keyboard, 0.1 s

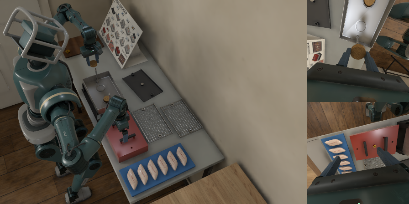R -118 1289 864, 0 100 0, -46 0 89, 110. L -307 1296 1338, 0 100 0, -85 0 -53, 42. Base. Camera 2319, 2 78 63, 100 -3 0

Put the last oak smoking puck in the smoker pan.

L> d8 f16 s13 e1 x2
